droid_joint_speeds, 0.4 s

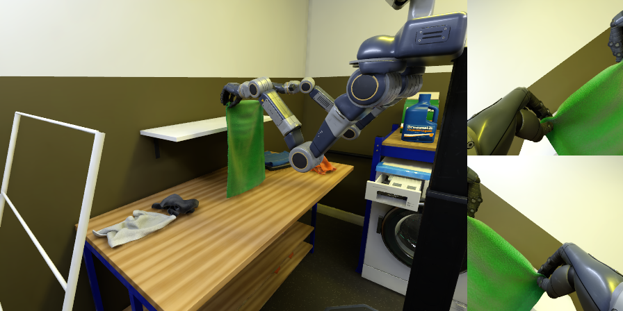R joints 26 50 -38 94 22 -50 13, 679 -129 1275, 68 19 -71, 68 19 71, 0, tips 15 34 124, 21 50 125, 5 49 126, -12 47 122, -27 49 109. L joints -10 44 8 94 11 -58 -13, 677 112 1274, 68 -18 -71, -69 18 -70, 1, tips 15 -34 125, 22 -50 126, 5 -50 126, -13 -47 122, -28 -49 110. Torso joints 720. Base. Camera -83 947 1354, 64 -72 -28, -75 -66 -3

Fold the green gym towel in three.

[0.00, 0.00, 0.00, 0.01, 0.00, -0.01, 0.00, 1.00, 0.000, 0.000, 0.000, 0.000, 0.000, 0.000, 0.000, 0.000, 0.000, 0.000, 0.000, 0.000, 0.000, 0.000, 0.000, 0.00, 0.00, 0.00, 0.00, 0.00, 0.00, 0.00, 1.00, 0.000, 0.000, 0.000, 0.000, 0.000, 0.000, 0.000, 0.000, 0.000, 0.000, 0.000, 0.000, 0.000, 0.000, 0.000, 0.000, 0.000, 0.000, 0.000]
